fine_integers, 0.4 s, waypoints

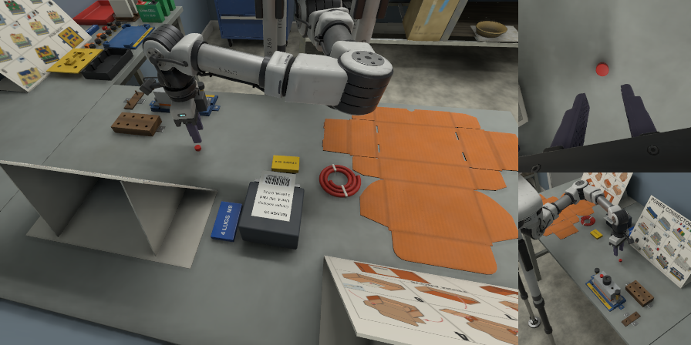R 567 -280 71, 0 0 -100, -97 -23 0, 38. Base. Camera 996 -6 524, -57 -16 -81, -18 98 -7
56735,-28043,7094,24575,-19520,18,3759,0,0,0

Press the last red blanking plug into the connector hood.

56995,-29618,2225,24575,-19523,137,3759,-10,-1,0
